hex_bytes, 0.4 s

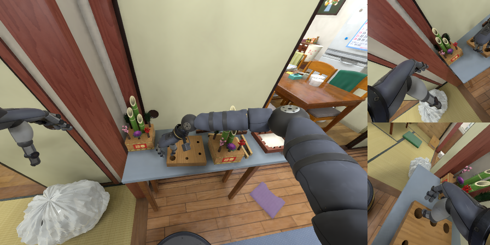R -75 530 352, 0 100 0, -100 0 -3, 27, tips 15 26 124, 24 68 125, 6 68 125, -10 40 66, -22 39 60. L -360 271 216, 0 100 0, 5 0 -100, 96, tips 15 12 123, 21 -106 124, 4 -106 125, -13 -107 122, -28 -104 102. Camera 603, 1 67 74, 100 -1 0

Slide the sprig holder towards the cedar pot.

84A7E8487800800800B8A800800800800800800800800800800800800800800800800800800800800800000800800800800800800800800800800800800800800800
